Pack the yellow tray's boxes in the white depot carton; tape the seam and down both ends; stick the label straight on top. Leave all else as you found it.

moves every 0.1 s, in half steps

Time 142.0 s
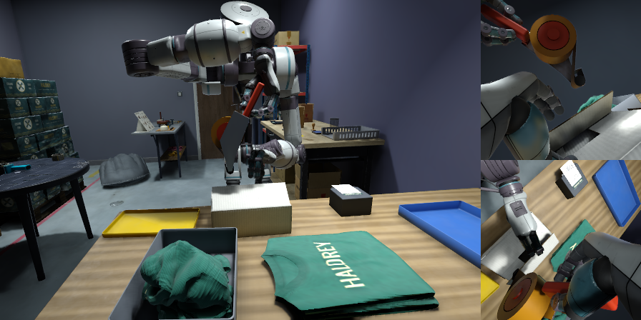C515 R505515466440567455576565497016t522541653i531579654m507578654e410471500 L512581474482565426515576564075t523493650i530398654m506398655e575595630

R452514500e457506517 L521498462t501504500
R452514500500500506500e459506518 L520496463t501505500
R452518500e459508518 L516500470506502497500t497499503i500504500m500504500
R452520500e460508520 L510506479516502496500t496493503i500507500m500507500
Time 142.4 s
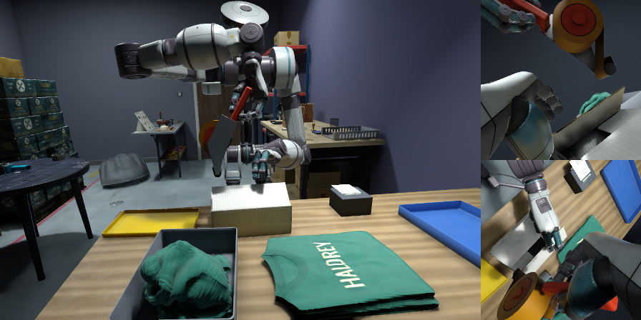C515 R495518466439565455574567497016t522541653i531579654m507578654e401473504 L515580467483568428517574566074t524494652i530400654m506400655e580594621

R460524500e465510515 L507510487524504493500t497489503i500510500m500510500
R475524500 L503512492527504493500t498490501i500510500m500511500
R486522500501500504500 L504512493527504493500t499491500i500511500m500511500
R492522500 L503512492527504493500t499491500i500511500m500511500
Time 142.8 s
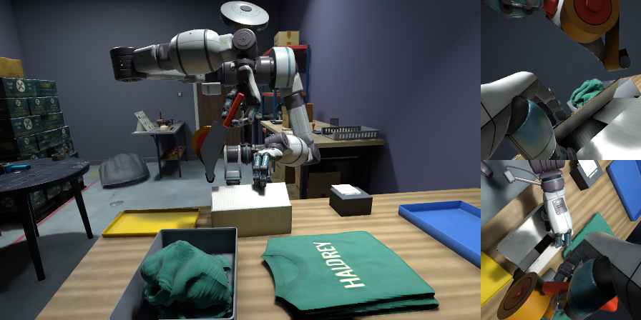C515 R490522466439565455574567497016t522541653i531579654m507578654e396475506 L516582466485580442521560577046t522480653i530414655m506414655e590591610

R494524500499500504500 L504512493527504493500t499490500i500511500m500511500
R496528501 L503512494528506492500t499490500i500499500m500506500
R499526501 L503512494527506490500t499490500m500506500
R503524500500500503500 L506510494526506492500t499490500
